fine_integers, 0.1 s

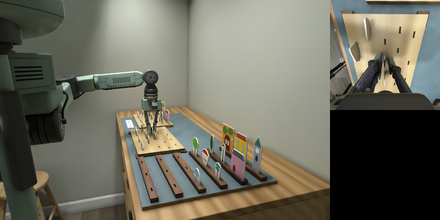R 721 -23 61, 0 0 -100, 71 -70 0, 16. Base. Camera -54 -545 369, 84 49 -23, 50 -87 -1
72132,-2280,6057,-28939,-12114,18,1597,0,0,0

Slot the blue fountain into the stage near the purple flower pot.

72131,-2280,6857,-28941,-12112,16,1600,2,-3,1
